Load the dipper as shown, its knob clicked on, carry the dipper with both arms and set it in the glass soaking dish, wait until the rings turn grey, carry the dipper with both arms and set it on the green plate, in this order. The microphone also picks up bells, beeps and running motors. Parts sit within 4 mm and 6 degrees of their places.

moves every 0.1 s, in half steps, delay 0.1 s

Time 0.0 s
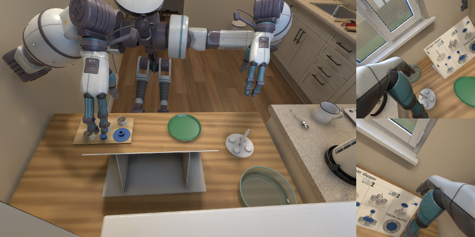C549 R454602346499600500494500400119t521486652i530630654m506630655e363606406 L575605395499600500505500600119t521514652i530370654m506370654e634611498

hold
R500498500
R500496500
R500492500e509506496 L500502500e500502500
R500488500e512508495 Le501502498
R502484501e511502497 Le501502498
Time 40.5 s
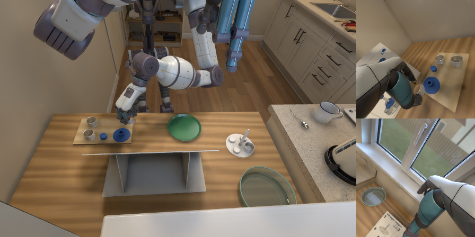C549 R521540334499600500527500404083t521486652i522625654m509555593e429559377 L460654385500600500548500588023t521473653i522414655m508444578e560651464

L602470469500470500500
L602470467500470500500
L602472467501468498500
L600474466501466498500
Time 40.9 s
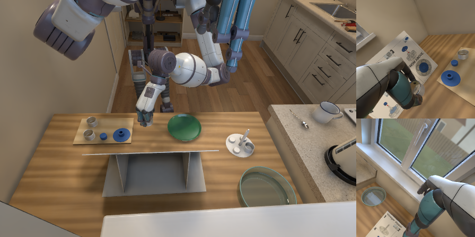C549 R521540335499600500527500404083t521486652i522625654m509555593e429559377 L482648378499600500528500596023t521473653i522414655m508444578e569649466

L600476466501466498500
L600478466501468498500
L604482467501466498500
L604486467499466497500e535484509
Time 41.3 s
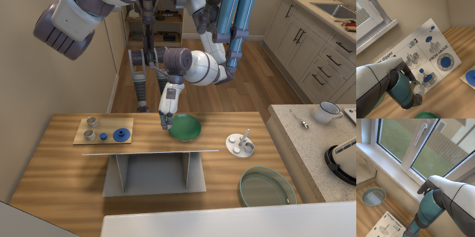C549 R521540334499600500527500404083t521486652i522625654m509555593e429559377 L503643371499600500504500600023t521473653i522414655m508444578e575646468

L606492470499466497500e534484511
L605494472501466498500e532486512
L606500476501466498500
L608504477501466498500
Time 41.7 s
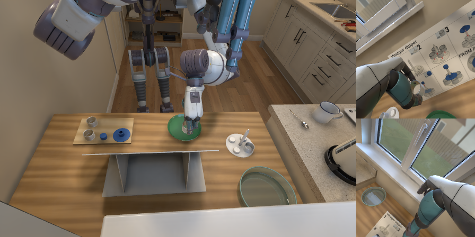C549 R521540334499600500527500404083t521486652i522625654m509555593e429558377 L528642364499600500476499597023t521473653i522414655m508444578e582643471

L606512481498468499500
L607518485499470497500
L605526491501472498500
L605530493501474498500e530496532
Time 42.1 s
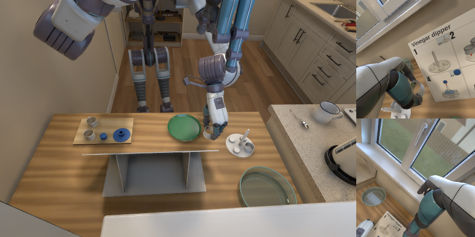C549 R521540334499600500527500404083t521486652i522625654m509555593e429559377 L547646361499600500458499591023t521473653i522414655m508444578e587643476

L602538500499476497500e532498539
L599544505499480497500e530500545
L593550510498486499500e526502550
L586550514498490499500e526500552
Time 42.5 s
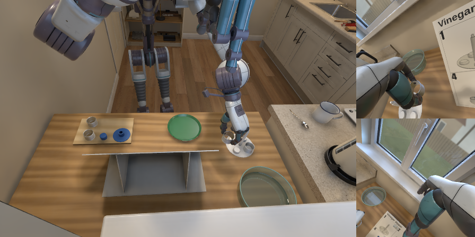C549 R521540334499600500527500404083t521486652i522625654m509555593e429559377 L568654362500600500445500584023t521473653i522414655m508444578e593643484

L570550517
L555544517
L538534514
L526524510
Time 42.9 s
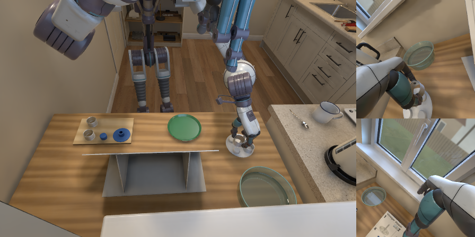C549 R521540335499600500527500404083t521486652i522625654m509555593e429558377 L581664365500600500444500583023t521473653i522414655m508444578e597643493

L511512504
hold
hold
hold
hold
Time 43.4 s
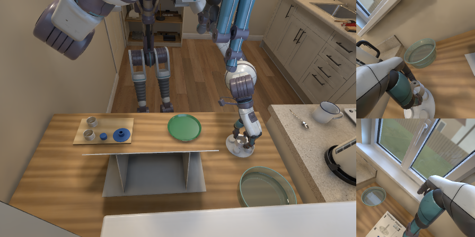C549 R521540334499600500527500404083t521486652i522625654m509555593e429558377 L582665365500600500444500583023t521473653i522414655m508444578e598643495

L504520501
L506540502
L506556502
L506554500
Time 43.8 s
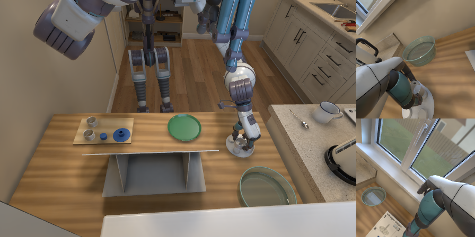C549 R521540334499600500527500404083t521486652i522625654m509555593e429559377 L583674366500600500444500583023t521473653i522414655m508444578e597645497

L504550501
L502542501t502484497i502517496
L500530500e498504506
L500522500
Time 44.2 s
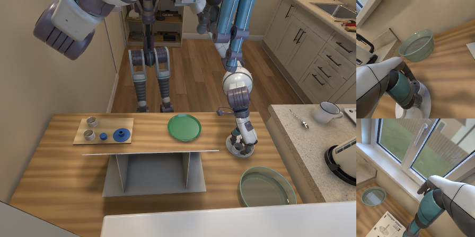C549 R521540334499600500527500404083t521486652i522625654m509555593e429558377 L584682366500600500444500583023t521473653i522414655m508444578e595647499

hold
hold
hold
L500504500
hold
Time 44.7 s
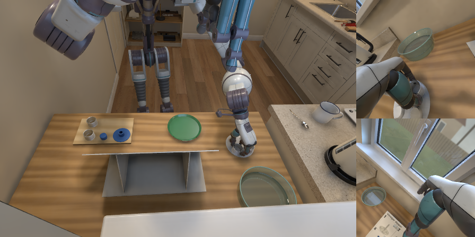C549 R521540335499600500527500404083t521486652i522625654m509555593e429559377 L584682366500600500444500583025t521474653i522414655m508444578e595647499

hold
Lt501492499i501508498
L500502500t500501500i500501500
Li500499500
hold
Lt500501500i500499500
Li500499500
Lt500505500i499495500m500500501
L500496500t500508500i499490499m500501506
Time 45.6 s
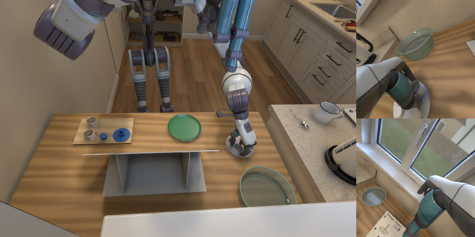C549 R521540334499600500527500404083t521486652i522625654m509555593e429558377 L584682366500600500444500583028t521476653i522411655m508444578e595647499

L498482499t500510500i499489499m500500507
L496462499t500510500i500489500m500500507
L477444501t500507500i500492500m500500507
L453438504m500501506
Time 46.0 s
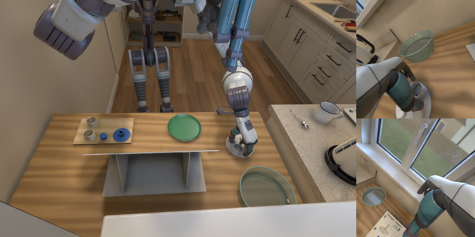C549 R521540334499600500527500404083t521486652i522625654m509555593e429558377 L582676366500600500444500583046t521488653i521397655m508445587e596646498

L423444505502504501500t500501500m500501506
L401458507502508501500e480506471
L390470510503516499500t500499500
L390476512500522500500
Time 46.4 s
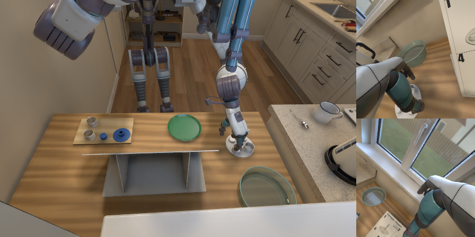C549 R521540334499600500527500404083t521486652i522625654m509555593e429558377 L563666368500600500448500586048t521489653i521395654m508446593e592647493

L389480514500528500500
L389484514502530501500
L387486513502534501500e480506475
L387492513501536503500e482504478
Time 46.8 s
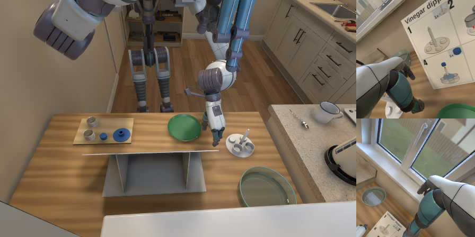C549 R521540335499600500527500404083t521486652i522625654m509555593e429558377 L540662371501600500468501595047t521488653i521395654m508446593e587649489

L387496513501536503500e480506477
L387494513501536503500e474506475
L389496514499538502500e475506473
L390498512499540502500e473504473
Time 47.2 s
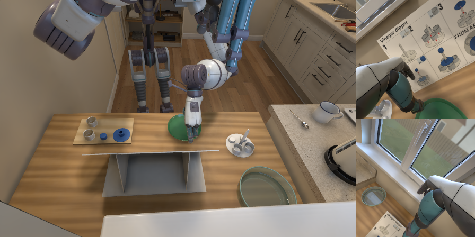C549 R521539334499600500527500404083t521486652i522625654m509555593e429558377 L516661374501600500494500600047t521488653i521395654m508446593e582650483

L391504512501540503500e472504470
L390500510501538503500
L392504511501538503500
L392506511499538502500
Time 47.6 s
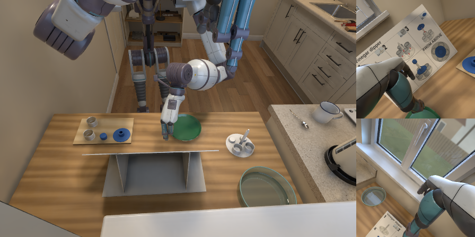C549 R521540334499600500527500404083t521486652i522625654m509555593e429559377 L493661377501600500522500598047t521488653i521395654m508446593e575651476

L392506511499538502500
L390506510501538503500
L391506508501538503500
L389506506501538503500
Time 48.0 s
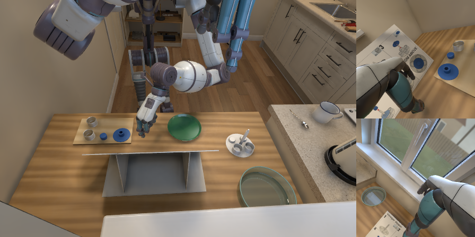C549 R521540335499600500527500404083t521486652i522625654m509555593e429558377 L471662379501600500548500588047t521488653i521395654m508446593e566652468

L388506505499538502500
L388508505499538502500e448490452
L388508505499536502500e444488451
L386508502501534503500
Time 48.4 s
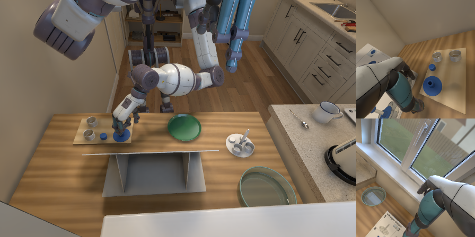C549 R521540334499600500527500404083t521486652i522625654m509555593e429558377 L447664380501600500570500572047t521488653i521395654m508446593e555650458

L385508500501532503500
L385506498499528502500
L389506495499524502500
L393506494499518502500e426482462
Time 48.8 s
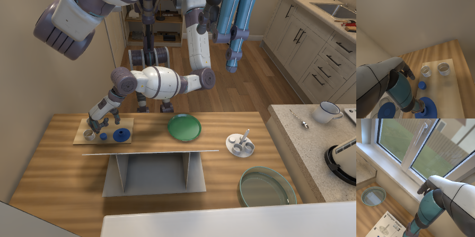C549 R521540334499600500527500404083t521486652i522625654m509555593e429558377 L423665381501600500583499555047t521488653i521395654m508446593e538647449

L408504493499510502500e447466454
L423500493499504502500e470452447
L446500492e489450448
L464502493e498458460
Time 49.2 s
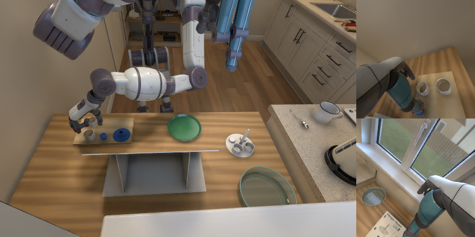C549 R521540334499600500527500404083t521486652i522625654m509555593e429558377 L406666380501600500586499551047t521488653i521395654m508446593e530638438

L483502495e502476480
hold
hold
hold
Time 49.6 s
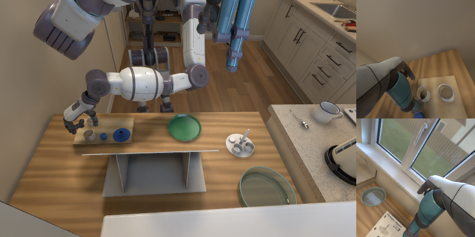C549 R521540334499600500527500404083t521486652i522625654m509555593e429558377 L404666379500600500586500551047t521488653i521395654m508446593e530635436

L500498500
hold
hold
hold
L500512500t500498500i500502500e506496495
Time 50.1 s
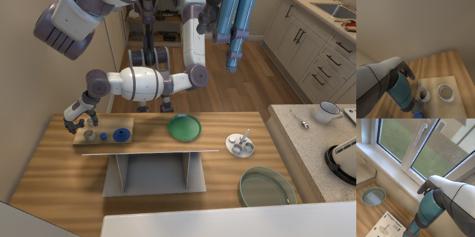C549 R521540334499600500527500404083t521486652i522625654m509555593e429558377 L404666379500600500586500551047t521488653i521395654m508446593e530635436

L500526500t500495500i500506500e511492493
L501538498t500491500i500509500e516486488
L501542496t500489500i500511500e519478485
L501540496t500489500i501511500e518474483
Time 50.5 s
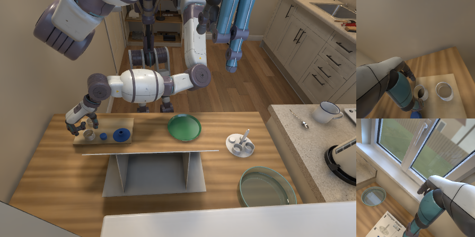C549 R521540334499600500527500404083t521486652i522625654m509555593e429559377 L404673379500600500586500551035t521480653i521404655m508446593e533632433

L503536499t500490500i501511500e516474482
L500526500t500491500i501506500e513476485
L500520500t500502500i500501500e509482490
L500510500t501497499i501506499m500500499e504490495
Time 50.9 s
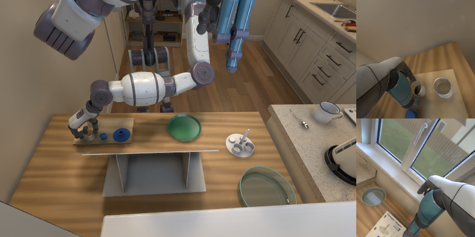C549 R521539335499600500527500404083t521486652i522625654m509555593e429558377 L404678379500600500586500551025t521473654i522411655m509446593e535627430

Lt501491498i501512498m500501496
Lt502485497i502515497
Lm500500496
Lt501483497i502516497m500500496
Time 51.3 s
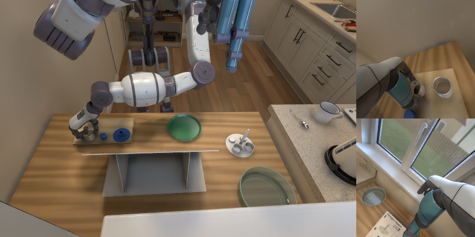C549 R521540334499600500527500404083t521486652i522625654m509555593e429558377 L404679379500600500586500551023t522473653i522413654m509446589e535626430

Lm500500496
Lm500500496
Lm500500496
hold
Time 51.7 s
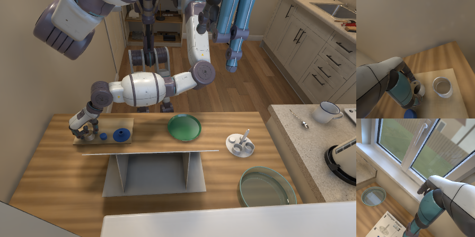C549 R521540334499600500527500404083t521486652i522625654m509555593e429558377 L404679379500600500586500551022t521472653i522413655m509446584e535627430

Lm500500496
L500498500
L500482500
L503462499m500498498
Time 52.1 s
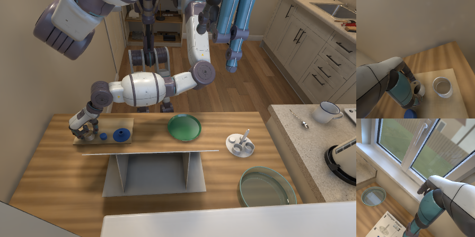C549 R521540334499600500527500404083t521486652i522625654m509555593e429559377 L404678379500600500586500551022t521472653i522413655m509446580e536626430

L516442496
L537432495
L567436493
L592452493e585474503
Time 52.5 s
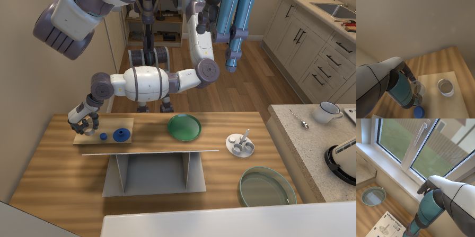C549 R521540334500600500527500404083t521486652i522625654m509555593e429558377 L411665378500600499586500551023t521472653i522413655m509444579e543621428

L607468498e598478514
L613476501e600482523
L612482503e597484530
L611486507502498501500e596484536
